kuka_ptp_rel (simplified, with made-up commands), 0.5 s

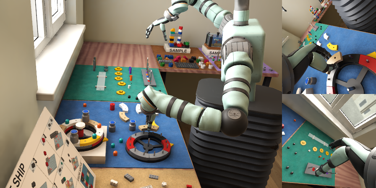R joints 110 65 -75 130 -138 103 -121, 447 -107 1056, 0 0 -100, 100 0 0, 81, tips 13 -10 103, 18 89 104, 3 90 105. L joints -4 63 7 112 122 -90 -39, 347 362 807, 1 0 -100, -22 98 0, 20, tips 13 -24 104, 17 -56 105, 4 -56 105. Torso joints 209. Base. Camera 162 1348 1428, 21 -88 -43, -96 -26 8

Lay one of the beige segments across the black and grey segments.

L: PTP_REL {A1 -0.12, A2 -0.70, A3 -0.45, A4 -0.46, A5 -0.77, A6 0.24, A7 -0.76}
L: GRIP(5.1)
